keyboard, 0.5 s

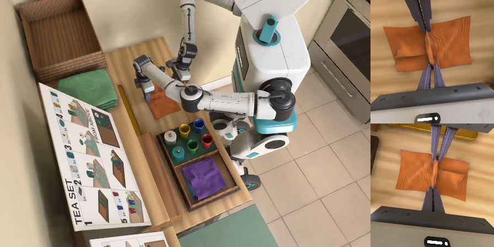R -47 1213 879, -34 93 -15, -41 0 91, 3. L -157 1216 830, 0 100 1, 41 1 -91, 10. Base. Camera 1230, 2 87 49, 100 -3 0

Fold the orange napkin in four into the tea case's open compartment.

R> d4 r17 s1 L> d4 r18 s1 x5
